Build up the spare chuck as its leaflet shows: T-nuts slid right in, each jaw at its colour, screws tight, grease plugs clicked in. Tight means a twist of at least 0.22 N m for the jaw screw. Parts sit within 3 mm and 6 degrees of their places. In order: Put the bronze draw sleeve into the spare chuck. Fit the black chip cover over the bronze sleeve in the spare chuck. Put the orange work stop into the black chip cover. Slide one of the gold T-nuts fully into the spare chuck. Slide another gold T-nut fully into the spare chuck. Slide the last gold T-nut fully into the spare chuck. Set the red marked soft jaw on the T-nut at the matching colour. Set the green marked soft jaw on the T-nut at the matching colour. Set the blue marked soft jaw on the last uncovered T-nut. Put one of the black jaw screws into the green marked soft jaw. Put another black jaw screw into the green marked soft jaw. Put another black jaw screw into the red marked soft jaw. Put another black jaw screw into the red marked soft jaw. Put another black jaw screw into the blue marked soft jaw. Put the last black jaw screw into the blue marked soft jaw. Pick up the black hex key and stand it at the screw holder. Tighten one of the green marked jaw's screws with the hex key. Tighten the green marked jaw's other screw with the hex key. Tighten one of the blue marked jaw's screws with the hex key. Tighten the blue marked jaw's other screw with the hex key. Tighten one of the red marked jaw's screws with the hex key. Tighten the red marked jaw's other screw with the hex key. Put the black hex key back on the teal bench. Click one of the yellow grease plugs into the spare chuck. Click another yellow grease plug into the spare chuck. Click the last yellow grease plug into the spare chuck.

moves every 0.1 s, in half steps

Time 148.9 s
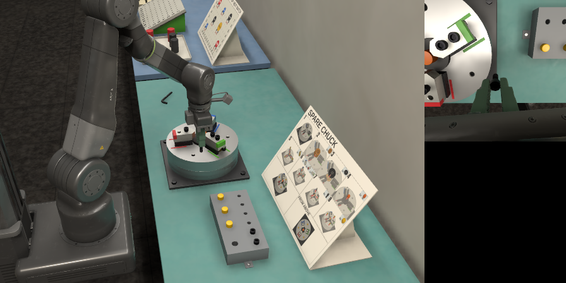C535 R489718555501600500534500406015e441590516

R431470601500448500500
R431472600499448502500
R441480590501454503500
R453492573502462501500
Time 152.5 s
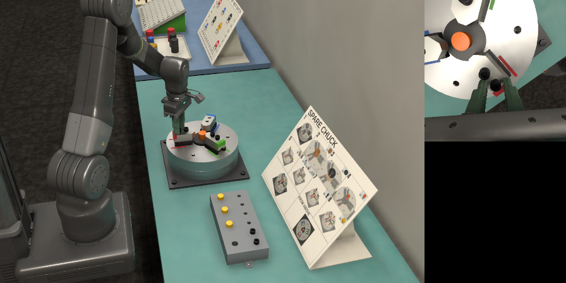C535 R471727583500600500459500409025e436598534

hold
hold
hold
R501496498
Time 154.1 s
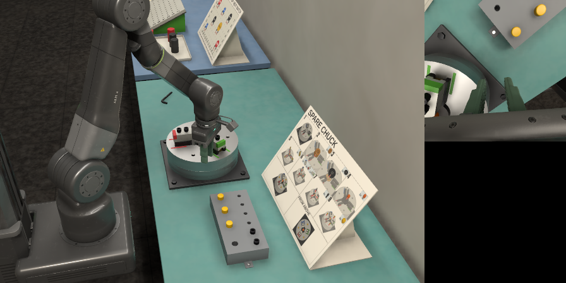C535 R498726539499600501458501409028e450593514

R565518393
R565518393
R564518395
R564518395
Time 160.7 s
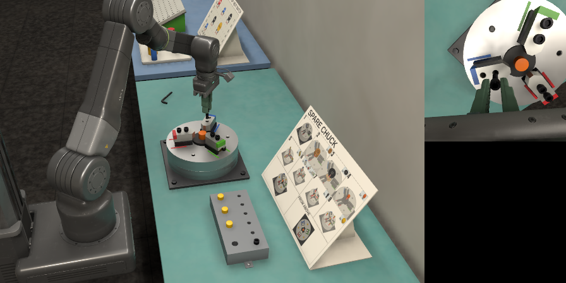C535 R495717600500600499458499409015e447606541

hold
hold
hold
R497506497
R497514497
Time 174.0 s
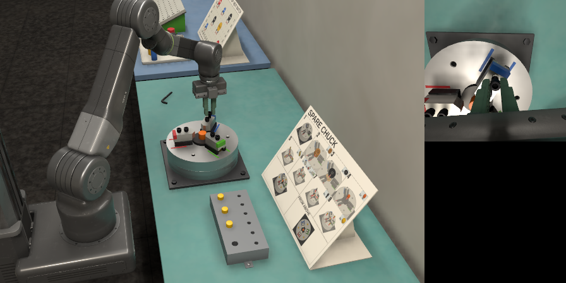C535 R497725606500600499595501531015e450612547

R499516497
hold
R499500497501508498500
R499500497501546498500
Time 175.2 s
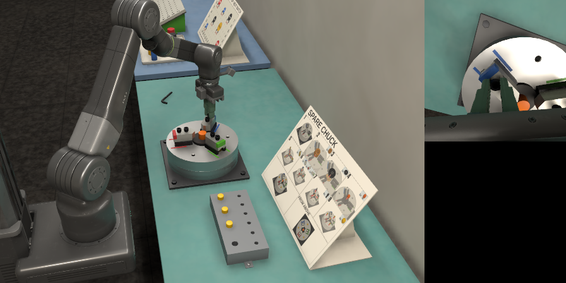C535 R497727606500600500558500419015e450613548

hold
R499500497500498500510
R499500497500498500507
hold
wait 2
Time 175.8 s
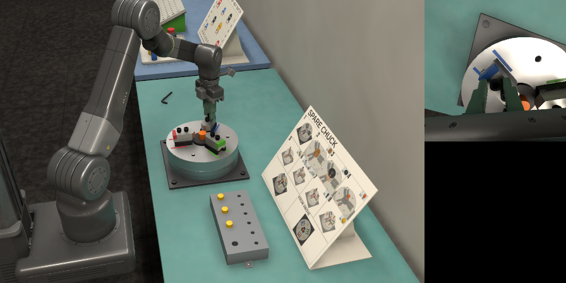C535 R497727606500600500558500419022e450613548

R499498497
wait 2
R499496497
R499482497
R496470501
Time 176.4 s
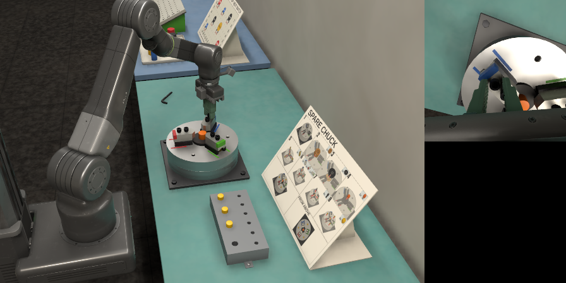C535 R497726606500600500559500419022e450612548

R486464518505496497500
R472468539510494495504
R456488563516490490500
R445508585521486488500
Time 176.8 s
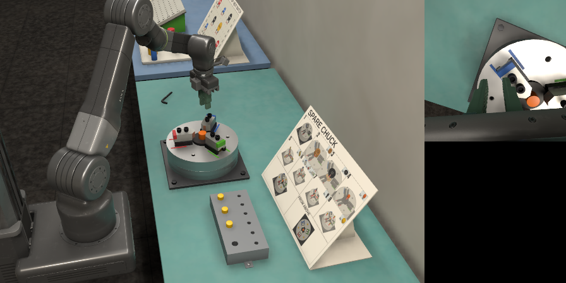C535 R492720614503600507562503422022e445610547

R437518595521484486500
R436518597522484484500
R436516597524484485500
R436516597524484485500
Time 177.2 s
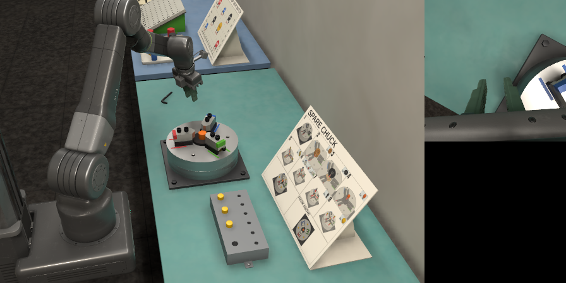C535 R479724636512596523572508431026e436614555

R438518598523486482500
R436518597523486482500
R436518599523486482500
R438518600523484482500
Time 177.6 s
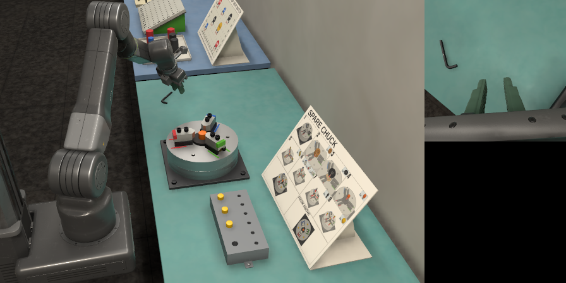C535 R465729657521589540580508440026e427622564

R438518600521486480500
R436518597521486480500
R436522597521486480500
R442530593521488480500
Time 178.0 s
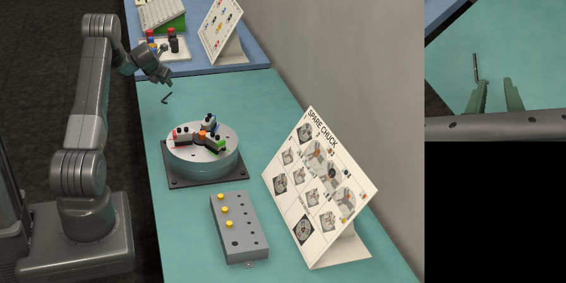C535 R451733679529579555586503450026e419634573

R455548574518490485500
R469564549512494489500
R488556523506496494500
R497540508
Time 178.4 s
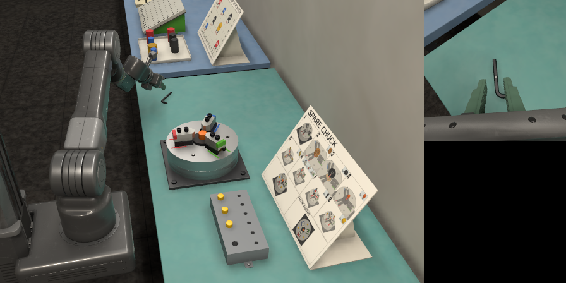C535 R444745691532571562589499454026e416649581

R502518501
R501506498
hold
R501500496
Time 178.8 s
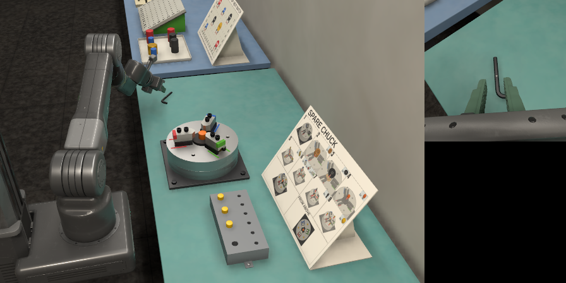C535 R444748691532571563589500455026e417651581

hold
R501500498
R502510501
R504522501
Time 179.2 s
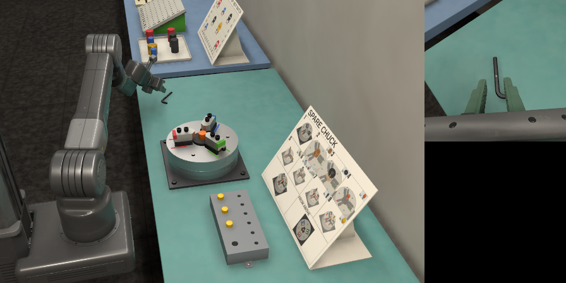C535 R444749691532571563589500455026e417652582

R508536507
R509540511
R510538514
R510528516
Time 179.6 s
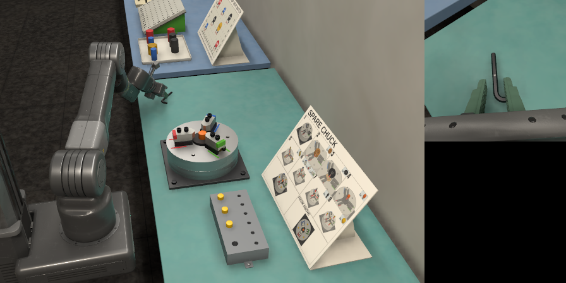C535 R446757694532571563589500455026e418661584

R508518513
R505512510
hold
hold
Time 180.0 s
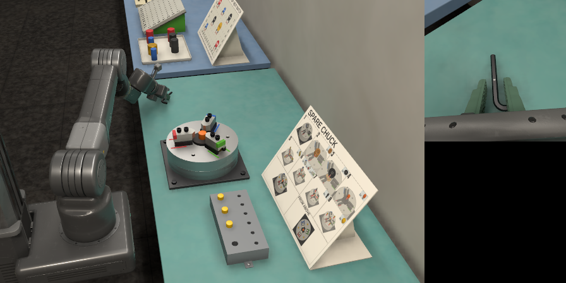C535 R447760696532571563589500455026e418666586

hold
R501500498500500500474
hold
hold
hold
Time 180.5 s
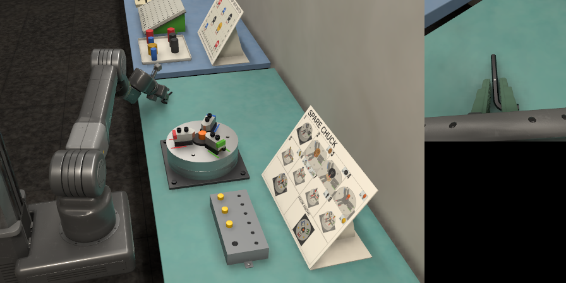C535 R447760696532571563589500455009e418666586

hold
hold
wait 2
R501482496
R504462493
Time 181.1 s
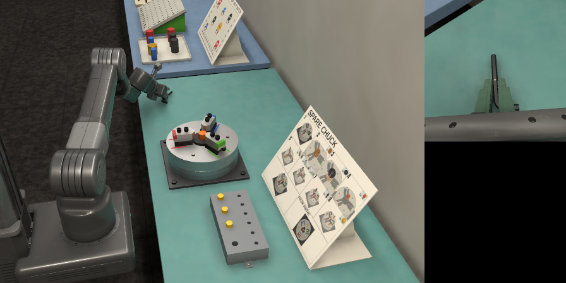C535 R448758696532571563589500455008e418665586

R516434482497498497500
R535420463490494491500
R560432440484490486500
R579458421476488484500
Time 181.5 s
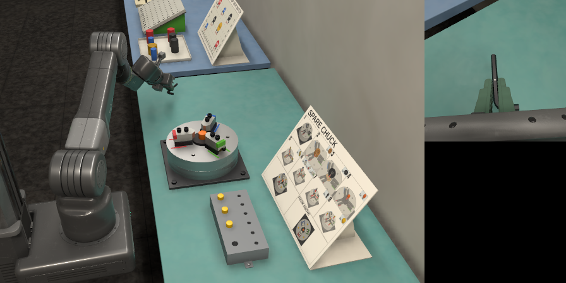C535 R457744687534574558591489460008e421650581

R589474414474488483500
R590478412473486480500
R591480410473486480500
R591478410472486482500
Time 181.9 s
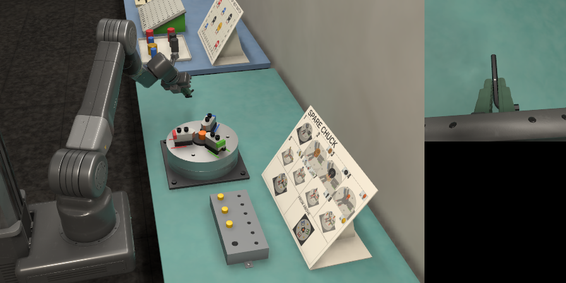C535 R477740668539579547592470475008e430637574

R591478410471486484500
R590478412471486484500
R590478412473484485500
R589480409471484484500
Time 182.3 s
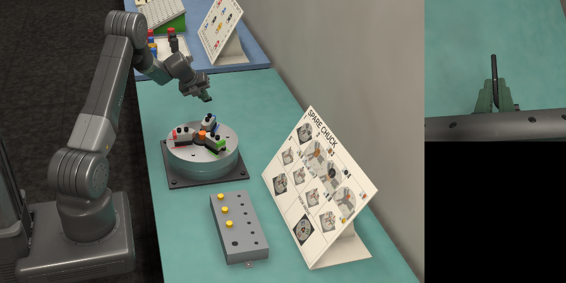C535 R496735649543583535590456493008e439628566

R586478406471484486500
R580476404469484486500
R573476400468482487500
R565476393466482487500
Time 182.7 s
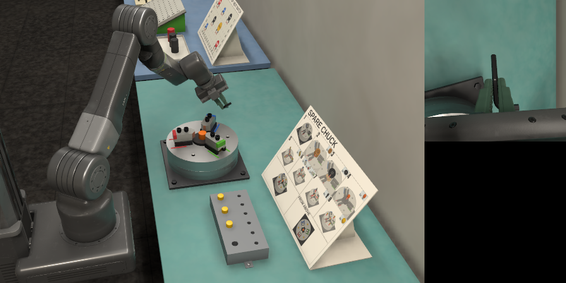C535 R513731628547586521585449516008e447622558

R554476387466482487500
R544474384466482489500
R534474378463482490500
R524474377463480490500
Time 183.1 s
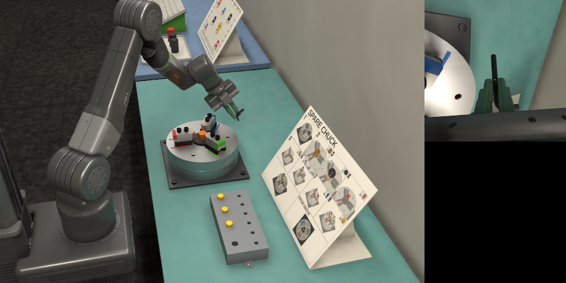C535 R522726602552585506576450541008e451614548

R513474376463480492500
R505476375465482493500
R498476373464482494500
R493476374464482494500
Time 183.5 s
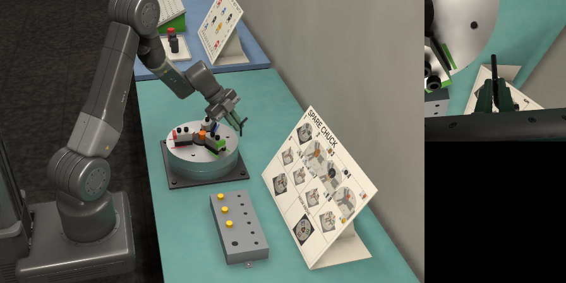C535 R523721575556582491566461564008e451605537

R491476373463484496500
R491476373463484498500
R493476374463484498500
R493482375463484498500
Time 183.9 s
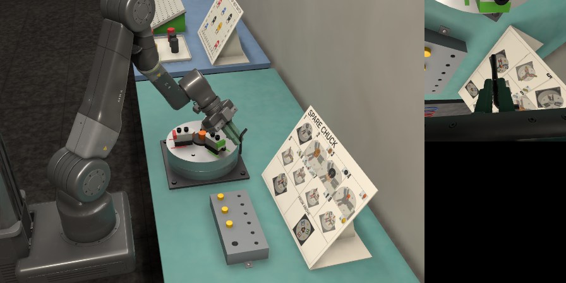C535 R522716548560577477556480580008e450598526

R493504382465484499500
R495528393468486500500
R496558423477492501500
R496576454485496501500
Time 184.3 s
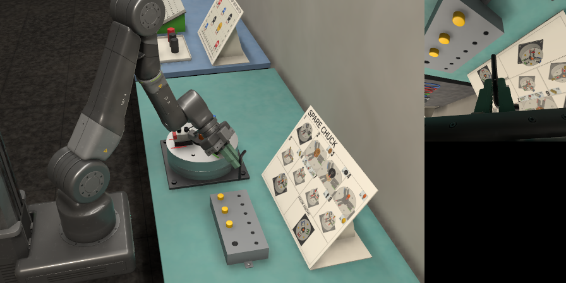C535 R521725529562571467549498587008e456599523

R497568478
R499546491
R497522497
hold
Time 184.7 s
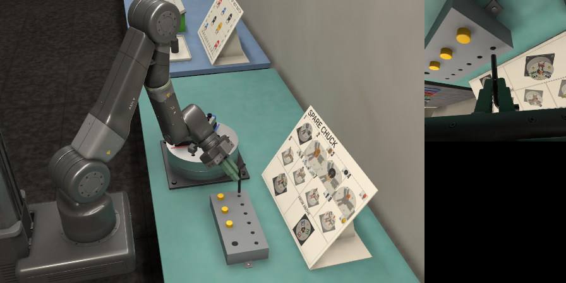C535 R521733527562571466549500587008e465606528

hold
R499498497
R501500498
R501508498
R501518498
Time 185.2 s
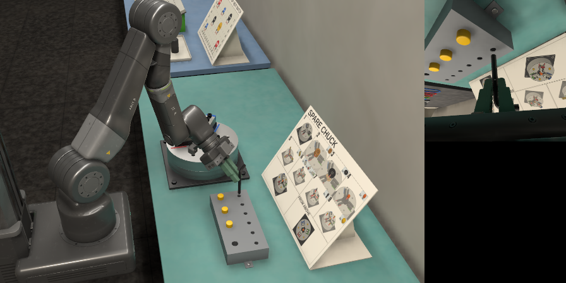C535 R521735527562571466549500587008e466606528

R501520498
R500518500
R498524499
R498532499
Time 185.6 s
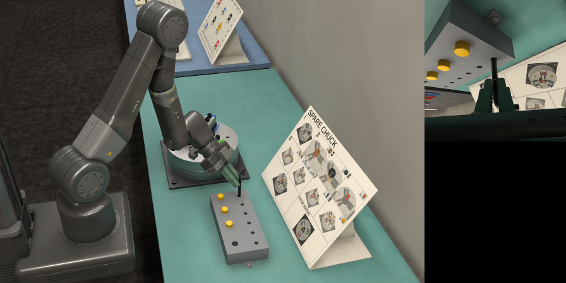C535 R521740527562571466549500587008e469610531

R499536497
R499534497500498500500
R499526497
R499516497500500500500
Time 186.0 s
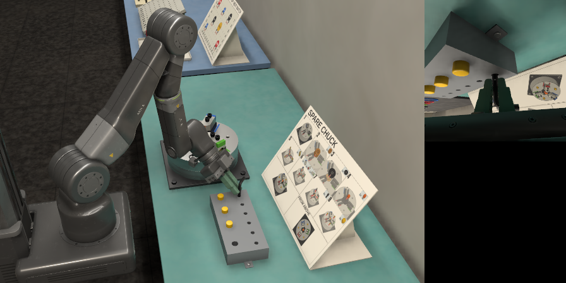C535 R521747527562571466548500588008e475616534

hold
R498500499
hold
hold
R499498497500500500516
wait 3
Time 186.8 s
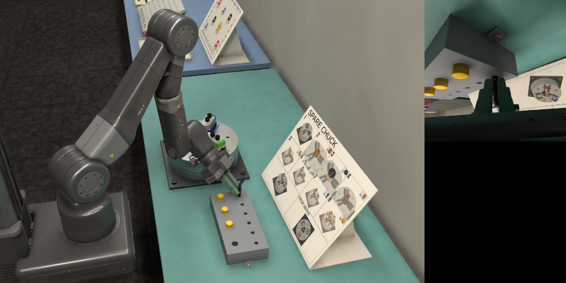C535 R521748527562571466548500588008e475617534

hold
hold
hold
hold
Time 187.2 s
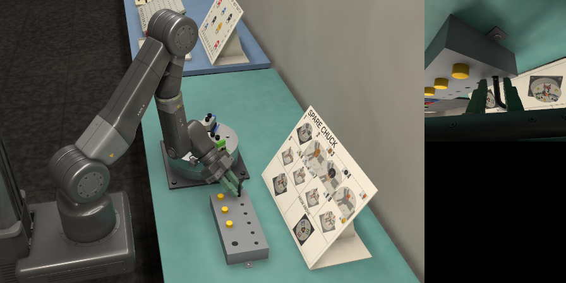C535 R521748527562571466548500588024e475617534

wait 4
R489488503
R478476510
R470460515
R468450515
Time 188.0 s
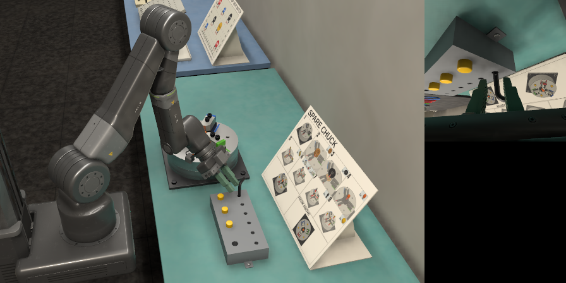C535 R517743529562571466548500588024e469613535

R478444510506506500500
R493446502516514501500
R506466496534532507500
R513486494549550510500
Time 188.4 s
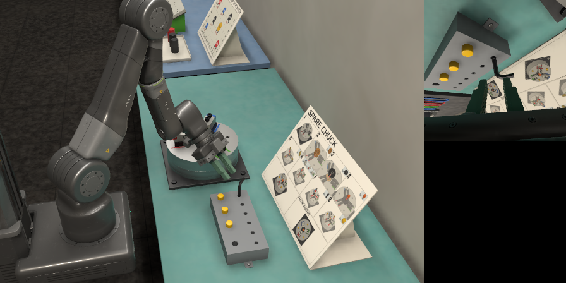C535 R515733530556576468559490580024e460603528

R515496494555564512500
R515498494554572514500
R515498494551576517500
R515498494546580521500
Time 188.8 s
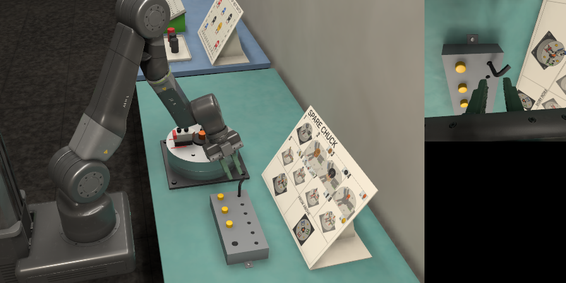C535 R519732529534592479591474532024e460599520

R515498494541582524500
R512500496534582526500
R509502497527576528500
R509506497519564525500
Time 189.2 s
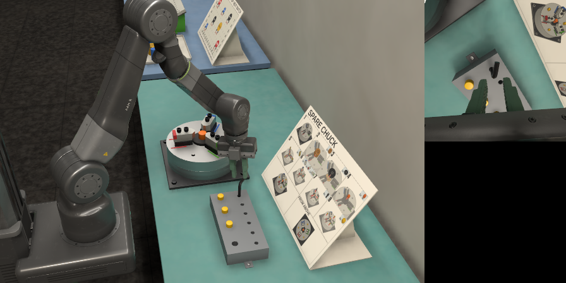C535 R522732528507599492595491469024e465600515

R505522497511540516500
R501542498504518508500
R497552497
R498552499
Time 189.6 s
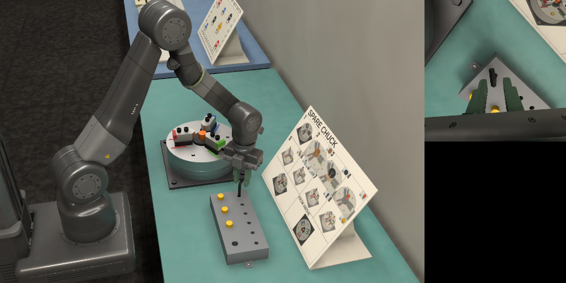C535 R523740528498600497587500451024e473606517

R498544499
R498534499501500498476
R497518497
R497506497
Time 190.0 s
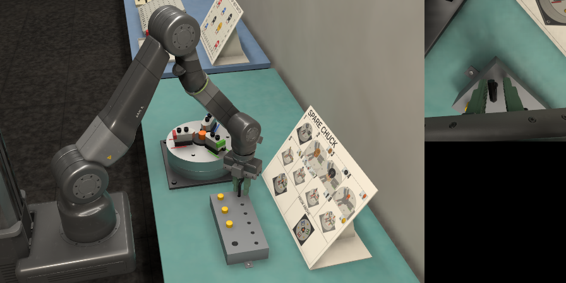C535 R523748528499600497587500451024e477610520

hold
hold
hold
hold
hold
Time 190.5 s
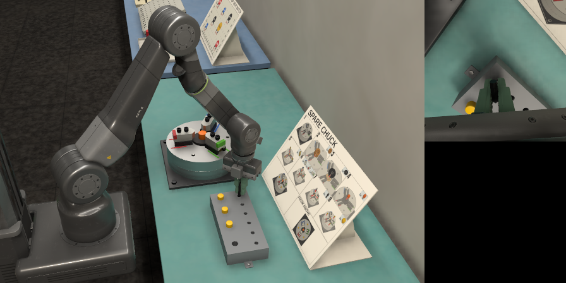C535 R522748528498600497587500451008e477610520

R500484500
R500464500
R500436500
R499416502500496500500
